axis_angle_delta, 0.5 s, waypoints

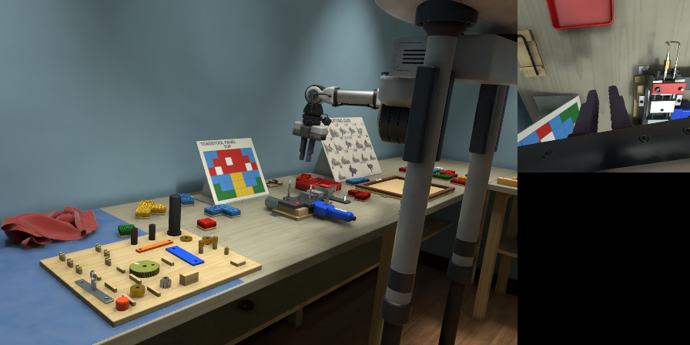R 725 -234 150, 8 2 -100, -97 -21 -9, 16. Base. Camera -254 925 397, 71 -68 -20, -68 -73 7

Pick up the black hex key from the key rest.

position: 15.4 -3.9 -2.5; rotation: 0.10 -0.79 -0.61 11.4
base: 0.0 0.0 0.0
